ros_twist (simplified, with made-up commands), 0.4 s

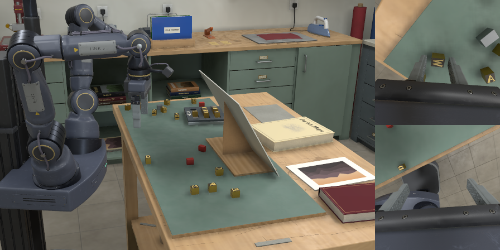R 380 -246 1095, 0 0 -100, -1 -100 0, 110. L 239 465 896, 0 0 -100, 87 -50 0, 40. Base. Camera 636 -1589 1587, -8 93 -36, 100 9 0

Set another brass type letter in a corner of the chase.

right_twist: {linear: {x: 0.000, y: 0.000, z: 0.000}, angular: {x: 0.00, y: 0.00, z: 0.00}}
right_gripper: {position: 0.110}
left_twist: {linear: {x: 0.002, y: 0.001, z: -0.002}, angular: {x: 0.00, y: 0.00, z: -0.11}}
left_gripper: {position: 0.000}
cmd_vel: {linear: {x: 0.000, y: 0.000}, angular: {z: 0.000}}
